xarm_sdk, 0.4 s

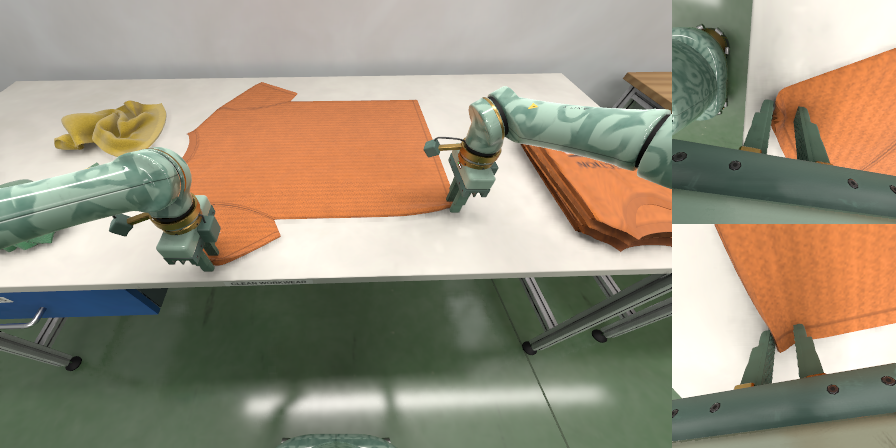R 604 -265 815, 0 0 -100, 100 0 0, 22. L 458 243 814, 1 -1 -100, 100 0 1, 24. Base. Head 0 52. Camera 176 0 1283, 62 0 -79, 0 -100 0
right.set_servo_cartesian([603.9, -265.3, 814.6, -179.8, -0.2, 90.1])
right.set_gripper_position(173)
left.set_servo_cartesian([458.4, 243.5, 814.0, 179.5, 0.4, 89.8])
left.set_gripper_position(188)
base.move(0.0, 0.0, 0.0)
head.move(0.0, 52.0)

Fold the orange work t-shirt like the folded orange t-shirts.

right.set_servo_cartesian([602.9, -266.2, 812.0, -179.7, -0.3, 90.1])
right.set_gripper_position(128)
left.set_servo_cartesian([457.7, 243.4, 811.6, 179.6, 0.3, 89.7])
left.set_gripper_position(143)
base.move(0.0, 0.2, 0.0)
head.move(-0.2, 52.0)
